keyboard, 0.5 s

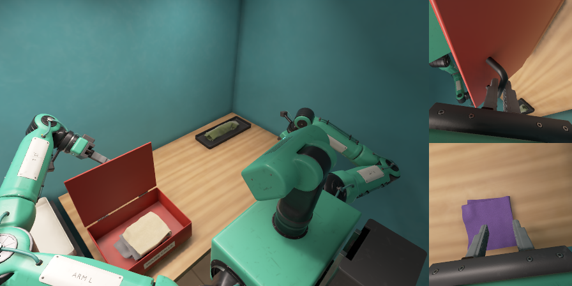R 337 731 932, -25 94 24, 75 3 66, 43. L -326 567 613, 75 66 6, -56 58 59, 10. Base. Camera 841, 2 61 79, 100 -3 0

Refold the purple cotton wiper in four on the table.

R> d6 f42 w7 i1 q1 j1 L> x1
